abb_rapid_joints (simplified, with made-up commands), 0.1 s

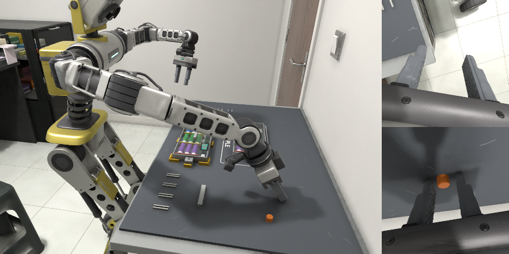R joints 95 44 -121 57 -75 37 7, 659 -387 25, 53 4 -85, -6 100 0, 28. L joints 85 82 -83 118 -72 92 -88, 320 310 96, -18 -25 -95, -82 57 0, 49. Torso joints 383. Base. Camera 460 -992 516, -6 89 -45, 100 8 1
T_ROB_R: MoveAbsJ [95.2,43.7,-121.2,56.7,-74.8,37.4,7.4], v10, fine, tool0;
T_ROB_R: g_MoveTo 28.1;
T_ROB_L: MoveAbsJ [85.2,81.9,-83.2,117.5,-71.6,91.8,-88.3], v10, fine, tool0;
T_ROB_L: g_MoveTo 49.1;
Set_torso [383.4];
Set_base [0.0,0.0,0.0];

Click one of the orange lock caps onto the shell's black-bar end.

T_ROB_R: MoveAbsJ [95.2,43.7,-121.2,56.7,-74.8,37.5,7.3], v10, fine, tool0;
T_ROB_R: g_MoveTo 0.0;
